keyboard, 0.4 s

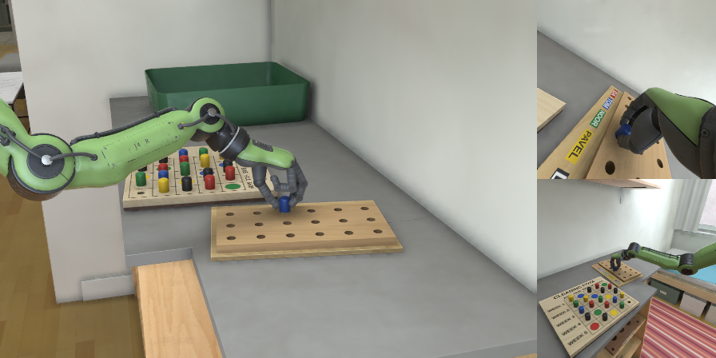R 23 450 1091, 22 97 2, 97 -22 9, 15, tips 15 32 124, 23 63 125, 6 62 125, -10 41 62. Base. Camera 1299, 0 35 94, 100 1 0

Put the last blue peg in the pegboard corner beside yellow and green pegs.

> a21 r40 w7 e1 x15 thumb 0 1 0 index 0 -1 0 ring 0 0 -2
